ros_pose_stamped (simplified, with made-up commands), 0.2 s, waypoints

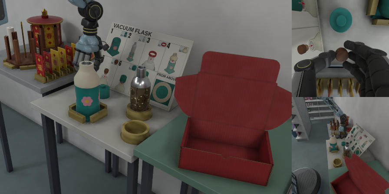R 800 -6 55, -4 2 -100, -93 37 5, 28, tips 0 -23 175, 30 17 176, 0 29 179, -30 18 176. Camera -378 -562 622, 86 21 -47, 27 -96 6
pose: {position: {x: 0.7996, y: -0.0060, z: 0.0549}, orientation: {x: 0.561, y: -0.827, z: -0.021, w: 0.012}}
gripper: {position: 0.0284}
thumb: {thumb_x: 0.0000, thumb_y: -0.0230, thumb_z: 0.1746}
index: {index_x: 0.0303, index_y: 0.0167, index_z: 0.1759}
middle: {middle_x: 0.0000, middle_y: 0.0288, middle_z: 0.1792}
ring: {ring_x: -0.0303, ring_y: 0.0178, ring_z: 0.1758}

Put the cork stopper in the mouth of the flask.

pose: {position: {x: 0.7905, y: -0.0100, z: 0.1105}, orientation: {x: 0.561, y: -0.827, z: -0.022, w: 0.014}}
gripper: {position: 0.0143}
thumb: {thumb_x: 0.0000, thumb_y: -0.0240, thumb_z: 0.1746}
index: {index_x: 0.0303, index_y: 0.0208, index_z: 0.1769}
middle: {middle_x: 0.0000, middle_y: 0.0203, middle_z: 0.1767}
ring: {ring_x: -0.0303, ring_y: 0.0209, ring_z: 0.1766}
